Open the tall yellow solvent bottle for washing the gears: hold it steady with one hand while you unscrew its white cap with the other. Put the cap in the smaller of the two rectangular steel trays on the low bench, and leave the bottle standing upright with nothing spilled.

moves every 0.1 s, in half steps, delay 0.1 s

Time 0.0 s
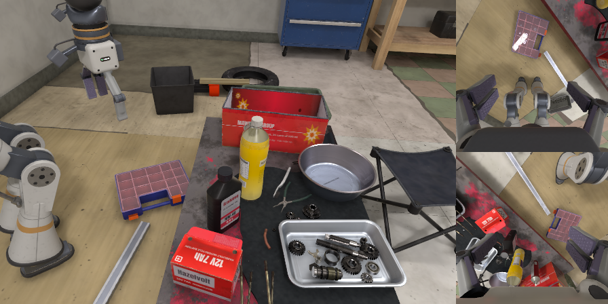C538 R437577393500600500435500576120e434453405 L408575462500600500565500424120e370484507

hold
R501502502
R506508510
R514520524501500502500
R522532543503500505500
R530544566
R539554589505504503500
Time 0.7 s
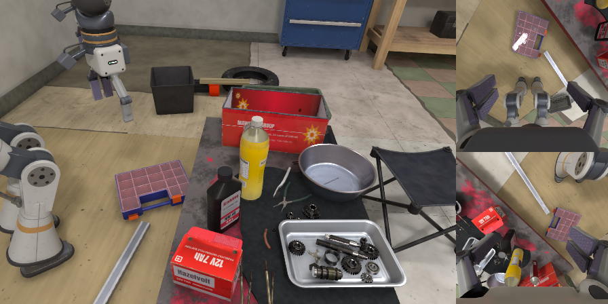C538 R439581398498600501435498576120e437456404 L408575462500600500565500424120e370484507

R545558611510510503500
R554558630515516500500e546572491
R563552645518526496500e544580491
R579542653520538493500e541584486
R596526645522552494500e536584481
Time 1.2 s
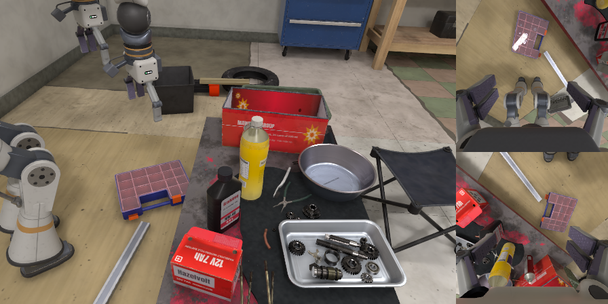C538 R451594425497600508443492582120e448472403 L408575462500600500565500424120e370484507

R616510626520564493500e532586473
R635498594521576491500e525582467 Le500500500
R648492552519584493500e520576464
R655488508514590493500e515572458
R649490467511590497500e511564457
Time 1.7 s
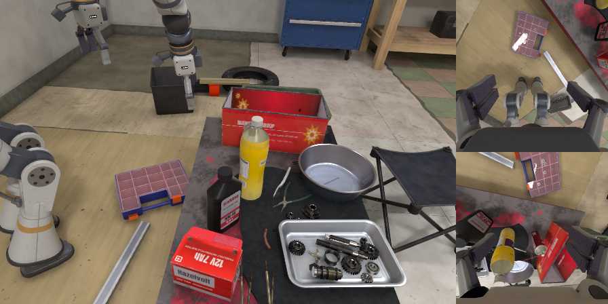C538 R479597452511597520494481598120e455493396 L408575462500600500565500424120e370484507

R640492434507588496500e507554456
R617494417505578497500e504544460
R591498413502566499500e501536463
R567502420500554500500e500526475
R542500443498536499500e500516485
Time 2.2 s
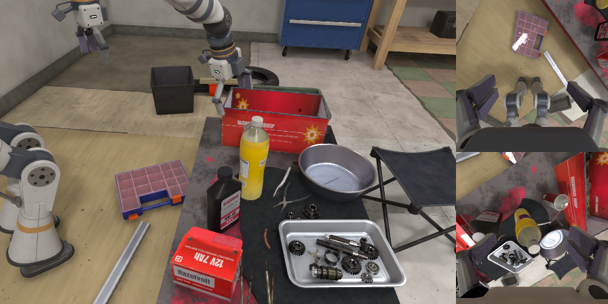C538 R509596438522597513557476578120e457506387 L408575462500600500565500424120e370484507

R520502470498518499500e498510491
R509500490501506498500
hold
hold
hold
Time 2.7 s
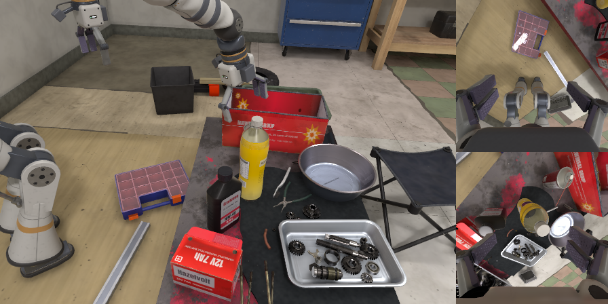C538 R515596430524597508570477567120e457509384 L408575462500600500565500424120e370484507

hold
R499498502 L500504500
Re502500499 L500508500e501510502
L500512500e501518504
Re504504493 L500514500e500520506
Re504504493 L500516500e501520504
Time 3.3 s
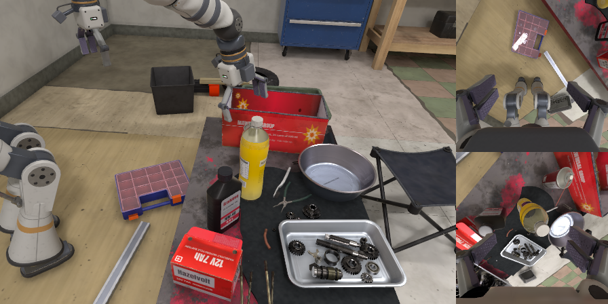C538 R515596430524597508570477568120e457509384 L408577462500600500565500424120e370486507

Re504506491 L498520499e501524504
Re504506491 L500522500e503528505
Re505508489 L500526500e503532505
Re505510489 L500528500e503532505
R500498500e503512488 L500532500e503538505
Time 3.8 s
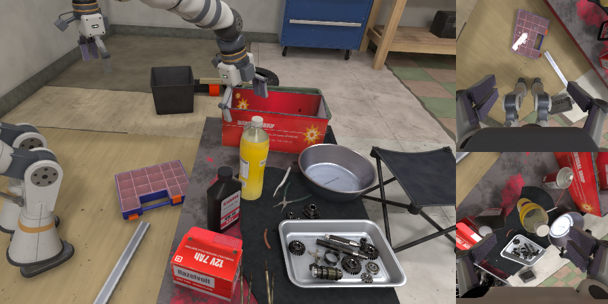C538 R515595430525597509570476568120e458510382 L408582462500600500565500424120e371492508

Re503510488 L500534500e505536505
Re505514489 L500538500e505540505
Re506518487 L498542499e505546505
Re504520485 L500540500e504546507
R500498500e504518486 L500542500e507546506
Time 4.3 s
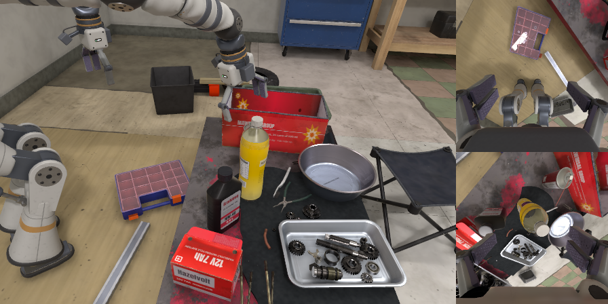C538 R515595430525597508570476568120e459514379 L408591461500600500565500424120e372502509

Re504520486 L502546501e507548506
Re504524486 L502550501e509550504
Re504524486 L500550500e509550506
Re504526486 L500550500e508552508
Re503528488 L500550500e510554511
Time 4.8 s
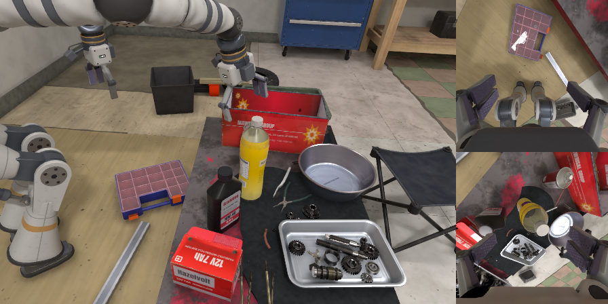C538 R515595430525596509570476568120e460519375 L408602462500600500565500424120e373514511

Re504530486 L500550500e510554509
Re505532489 L500552500499500502500e510556509
Re504532491 L500552500e510554509
Re504530493 L500550500e510552509
Re504532493 L500548500e510550509
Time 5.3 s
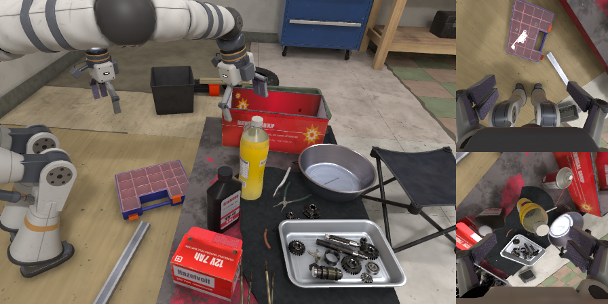C538 R515595430525596509570476568120e461526372 L408615462499600500565500424120e376527513

Re504532493 L500544500e510548509
Re504532493 L502542501e510546509
Re503532495 L500542500e510546509
Re505534497 L500542500e510546509
R500502500e505534497 L500540500e510544509
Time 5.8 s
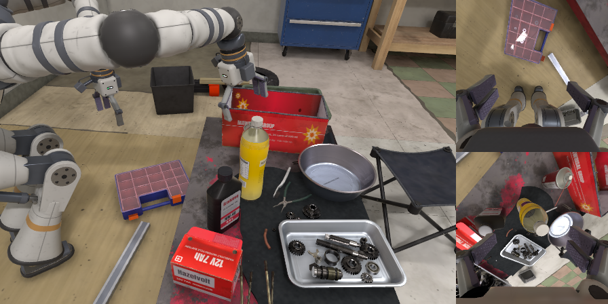C538 R515595430525596509570476568120e462534370 L408626462499600500565500424120e378539515

Re504534499 L502540501e510544509
Re504534499 L500540500e510546509
Re504532501 L500540500e510546509
Re504534501 L500538500501500498500e510544509
R500502500e505536503 L500536500e510542509
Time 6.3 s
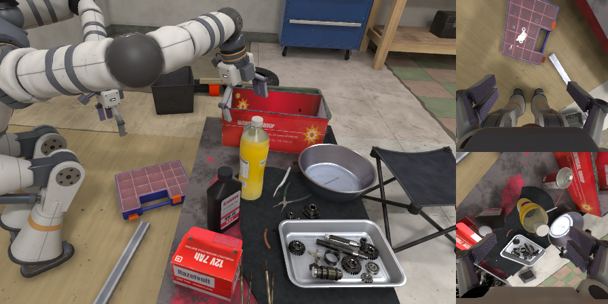C538 R515595430525597509570476568120e463542369 L408636462499600500565500424120e381550517

Re505534503 L500532500e509538506
Re505528503 L500530500e507532504
Re505522503 L500528500e508528502
Re503520503 L500526500e506524502
Re503518503 L500522500e506520502
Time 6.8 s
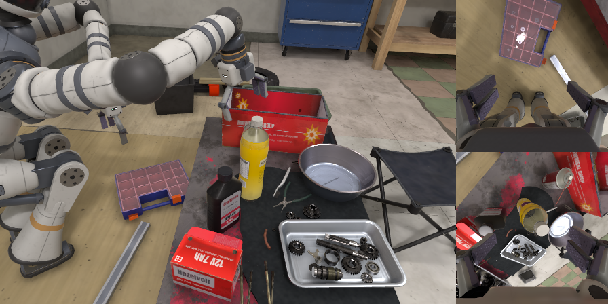C538 R515595430525597509570476568120e464550369 L408644462500600500565500424120e383559519

R500502500 L500518500e504516501
Re503512503 L500516500e504514501
L500512500e501510502
L500508500
L500504500
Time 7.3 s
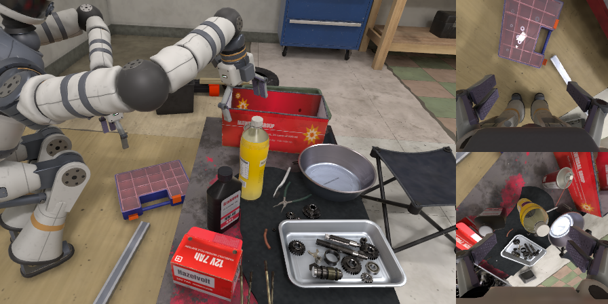C538 R515595430525597508570476568120e465553370 L408648462500600500565500424120e384563519

hold
L500502500
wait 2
R502502501 L502500499501500498500
R505504503498494501500 L515496498502506492500
R511506505493486502460e509508521 L534490497505512483500
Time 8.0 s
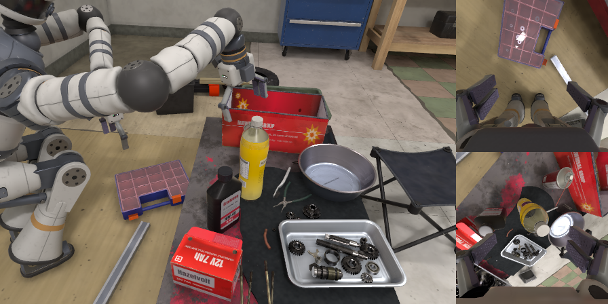C538 R515596430525597508570476568120e465553370 L408649462501600500565500424120e384563519

R519508507490476506460e512512532 L555482494506518470500
R525512509488470507460e514516541 L572476492506524460500
R528514512487464509500e515516552 L587470490508530453500
R530516512487460509460e514514557 L600468489510534447500
R528518510487456511460e510508563 L605464486510536445500
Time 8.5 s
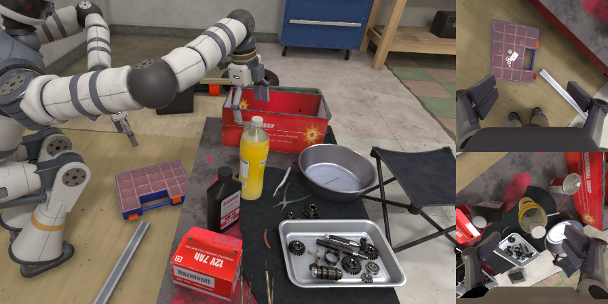C538 R520598432518598505555486582098e467556378 L422644460526597503550489414120e385559516

R524520511487454511481e506506564 L605464486511536443500
R517524507487458509500 L605462486511536443500
R510526503490466508500 L604464488511536443500
R506526500495480505500 L603462486511538443500
R504524501498492501500 L601462487509538442500
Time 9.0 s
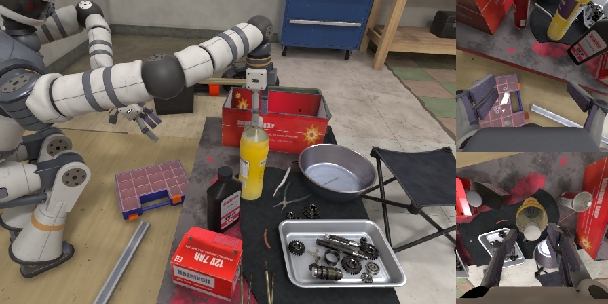C538 R525603433507600499524499597056e469558392 L447635457566575497514483403120e387559513

R502518501 L601462487509536444500
R500512500501500498460 L598464489509534444500
R500506500501500498460 L586468488509530451500
R500502500500500500460 L570474492507526458500e494570513
L553480493505520466500e493562511
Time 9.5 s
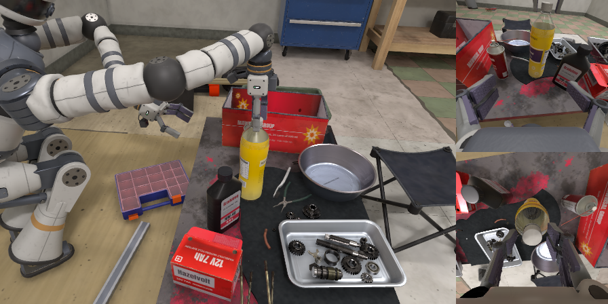C538 R525607433507600499520500598056e469560392 L471627453588541478479493402120e388570515

L538486498504514476500e495548505
R500500500500500500460 L521492497502508486500e498528501
R500500500500500500490
R500500500500500500490
R500500500500500500490
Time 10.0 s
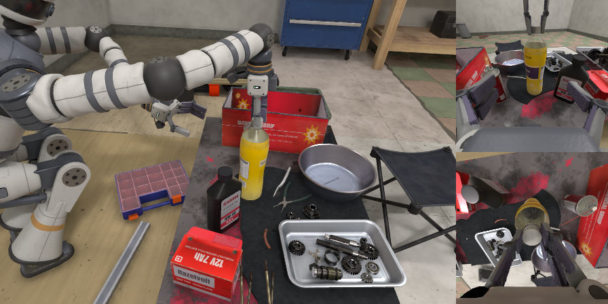C538 R525607433507600498520500598031e469560392 L480623452591527469468500405120e387579516

hold
hold
hold
hold
hold
Le498514501
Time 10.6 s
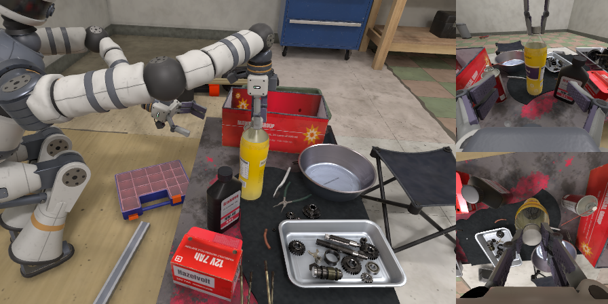C538 R525607433507600498520500598031e469560392 L480623452591526469468500405120e387579516

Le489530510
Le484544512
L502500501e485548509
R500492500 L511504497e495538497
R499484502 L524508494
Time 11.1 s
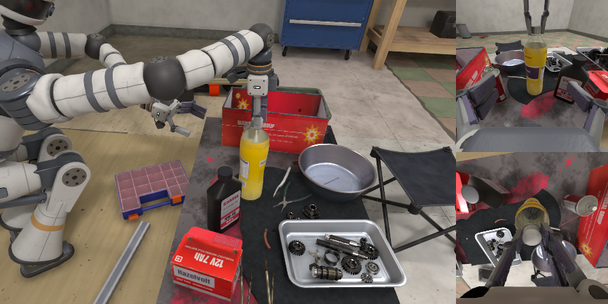C538 R525607433507600498520500598031e469559392 L480623452591527469468500405120e385586518

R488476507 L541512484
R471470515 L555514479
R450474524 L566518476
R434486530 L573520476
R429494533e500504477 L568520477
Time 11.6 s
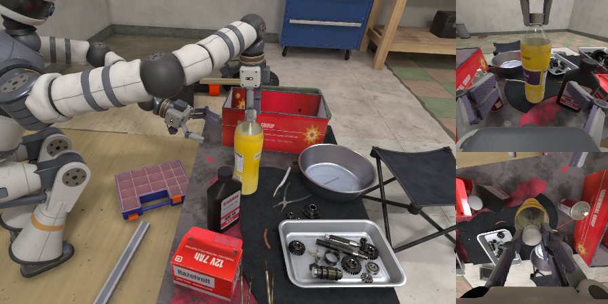C538 R519602437508600498520500598033e469557390 L492627448591526469468500405120e389591508

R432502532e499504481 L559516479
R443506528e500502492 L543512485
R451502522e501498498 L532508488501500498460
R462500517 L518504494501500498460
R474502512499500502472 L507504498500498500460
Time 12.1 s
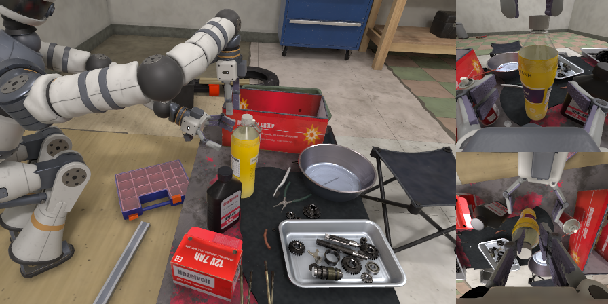C538 R504602444508600498520500598021e469557386 L504630444591526469467500405120e394595492

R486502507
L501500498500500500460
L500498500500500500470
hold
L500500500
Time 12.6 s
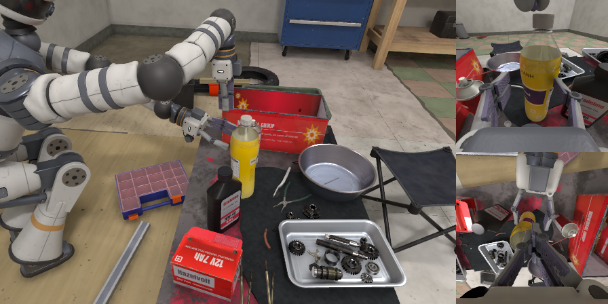C538 R502602445507600498520501598000e469556386 L505631444592526469468500405079e394595491

hold
hold
R503498497502514501540 L500500500500500500540
R507494496502532501540 L500500500500500500540
R515490491504554501540 L500500500500500500540
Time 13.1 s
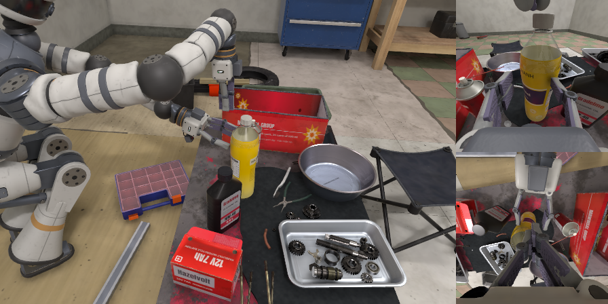C538 R502602444506600498526500597000e469556386 L505631444592526469468500405071e395595491

R520488489503570503540 L500500500500500500540
R527490482505584503540 L500500500500500500540
R533494478505594503518e501500504 L500500500500500500526
R540496473504598501500e501504504
R543500472503598503500e502504509
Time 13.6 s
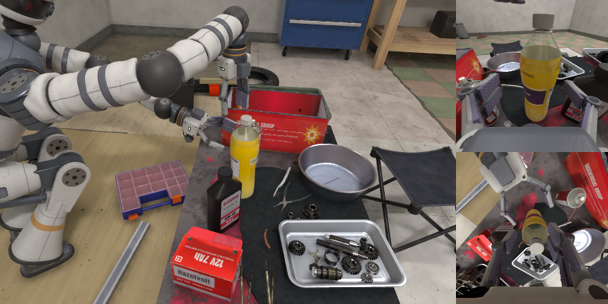C538 R508600441503600499580498560058e468555387 L505631444592526469468500405111e395595491

R542504474503592503500e501502511
R538512475501580502500e501504511
R525522482500552500500e503510503
R513532491500526500500
R504530499
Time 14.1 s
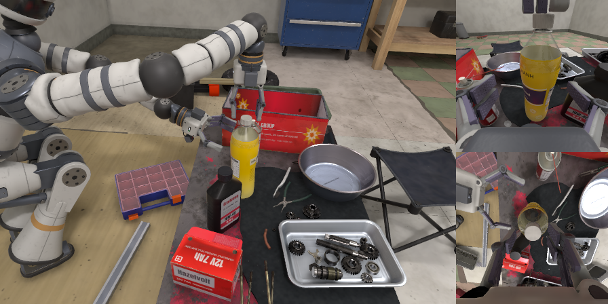C538 R517603435500600500600500501058e469556389 L505631444592526469468500405120e395595491

R502524501500500500460
R500512500501500498460
R500504500501500498460
hold
hold
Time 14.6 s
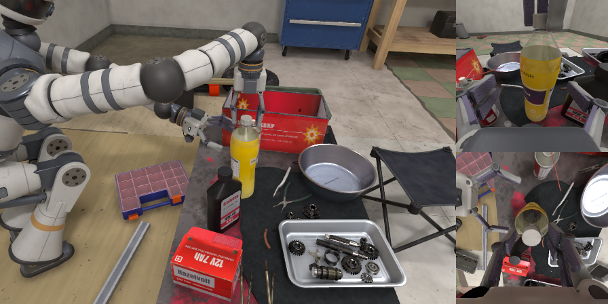C538 R517607435500600500600500499058e469558388 L505631444592526469468500405120e394595490

hold
hold
R500500500500500500460
R500500500500500500460
hold
hold
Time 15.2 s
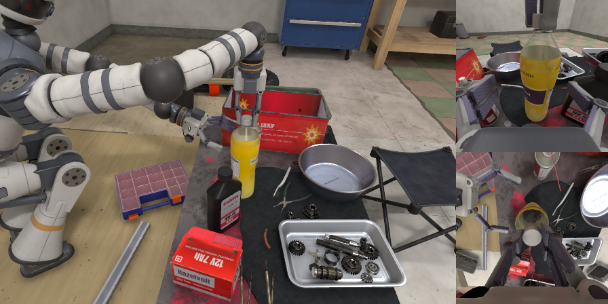C538 R517606435500600500600500500031e469558388 L505631444592526469468500405120e394595490

hold
hold
hold
R500494500
R498486501 L501498502
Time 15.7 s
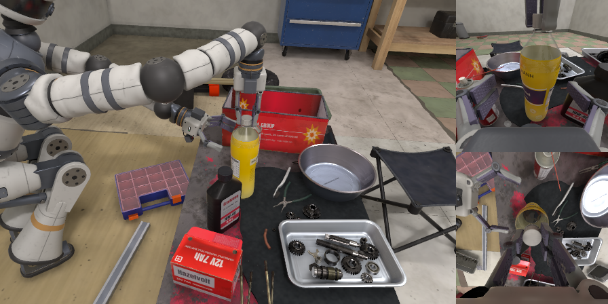C538 R517606435500600500600500500031e469558388 L505631444592526469468500405120e394595490

R490478506
R482474512
R470480521
R457486528
R453492531
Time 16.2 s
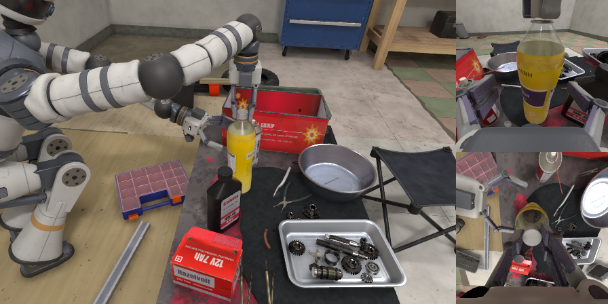C538 R513603438501600500600499500031e469556388 L505630444592526469468500405120e395595491

R455494529
R463498523e501504498
R470496519 L500500500500500500460
R479498515 L500500500500500500460
R485496510 L498500499500500500460
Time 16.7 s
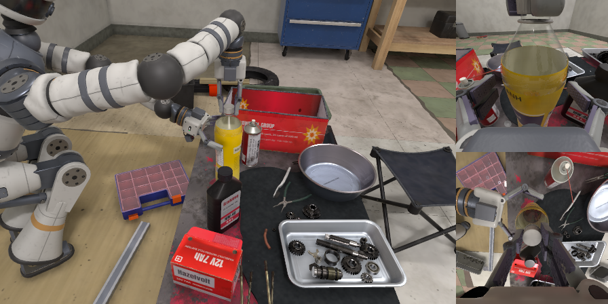C538 R504602444501600500600499500031e468556387 L505631444592526469468500405120e395595491

hold
R496496501 L500500500500500500460
L502500501500500500480
hold
hold
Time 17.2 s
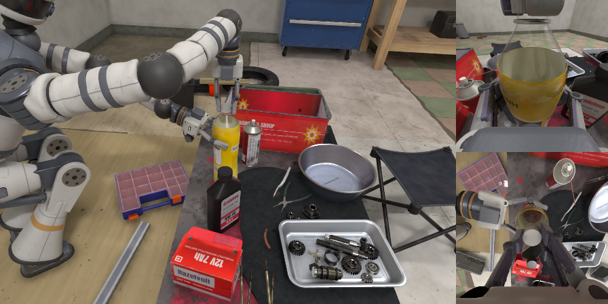C538 R502602445501600500600499499031e468556387 L505631444592526469468500405081e394595491

hold
hold
hold
hold
R498496501501484502500
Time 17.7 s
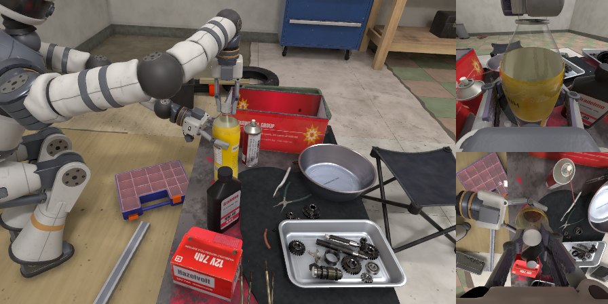C538 R502602445501600500600499499031e468556387 L505631444592526469468500405075e394595491

R498496501501464502500 L500500500500500500494
R498496501499438502500
R498496499499418502500
R498496501499398502500e501506502
R498496501499386502500 L501500498
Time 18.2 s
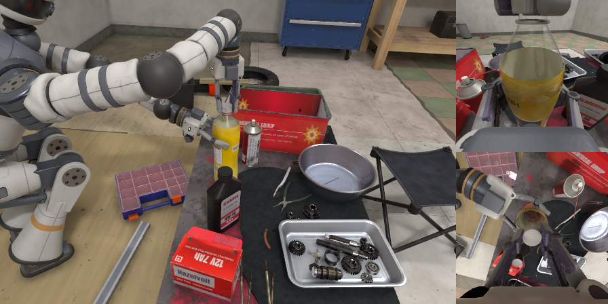C538 R502602445501600500592499539031e468555387 L505631444592526471470500405075e394596491

R498496501499384502500
R498496499501384502500e502504501
R498496501501384504500
R498496501501384504500
R498496501501384502500e503508503
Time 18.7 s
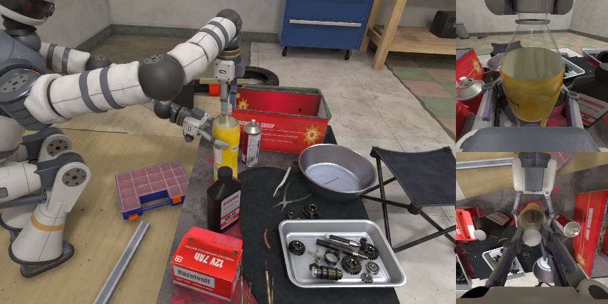C538 R502602445501600499520500598031e469557387 L505631444592526469468500405075e394595491

R498496501501382502500
R498496501501384504500
R498496501499386504500
R498496501501384504500e501508502
R498496501501384504500
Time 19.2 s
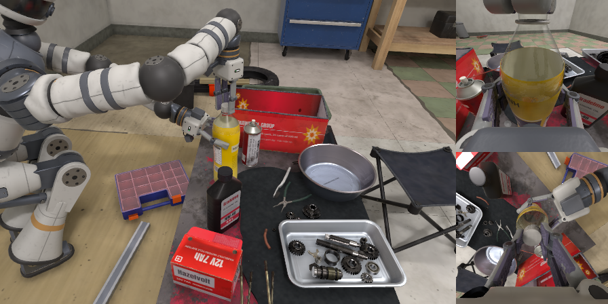C538 R502602445502600499430502572031e469557387 L505631444592526469468499405075e394595491

R498496501501384504500
R496496501499384504500
R496496501499386504500
R498496501499384504500e499506502
R498496499499384504500
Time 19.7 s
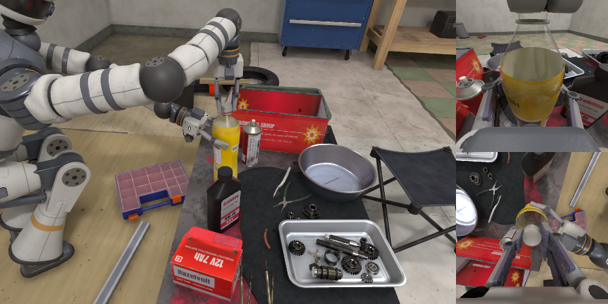C538 R502602445502600500401502483031e469558387 L505631444592526469468499405075e394596491

R498496499499384504500
R496496499499384504500
R498496501499384502500e501508502
R498496501499384502500
R498498499499384504500
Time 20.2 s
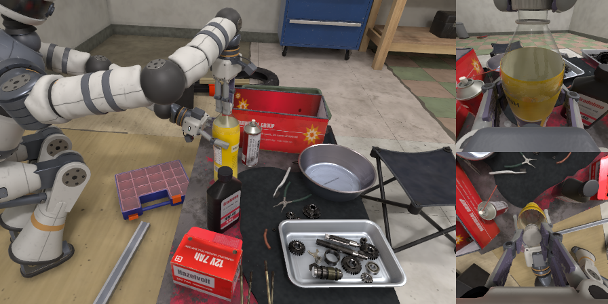C538 R502601445501600500459501409031e469559387 L505630444592525469468499405075e394596491

R498498499499384502500
R498496499499390502500
R498490499499412502500e501504504
R498486499500440500500e501502504
R498482501500470500500
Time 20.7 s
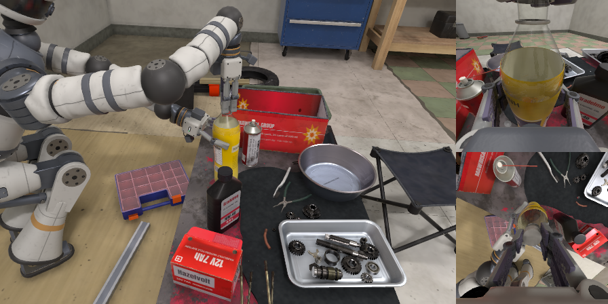C538 R502600445500600500542500409031e469559388 L505631444592525469468500405075e394596491

R500480500
R500484500
hold
hold
hold
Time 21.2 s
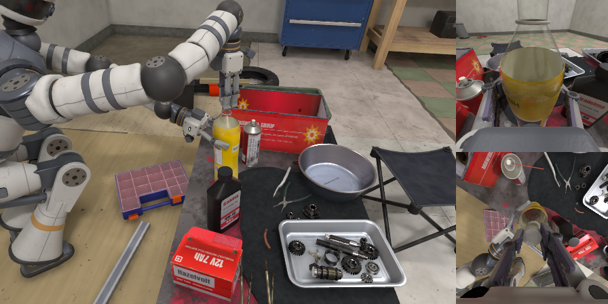C538 R502597445500600500550500413031e469558389 L505631444592526469468500405075e395596491

R508496486
R519492468501504498500
R530492448500506494500
R538498434499508489500
R547508417498512483500
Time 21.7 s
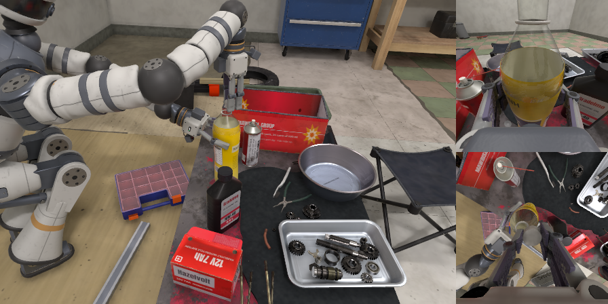C538 R506596438503600500548499412031e469558385 L505631444592526469468500405075e395596491

R554516405500516477500
R559524396498516475500e487530418
R562534392498516475500e482532421
R562550392498516475500e477534422
R561566396500516475500
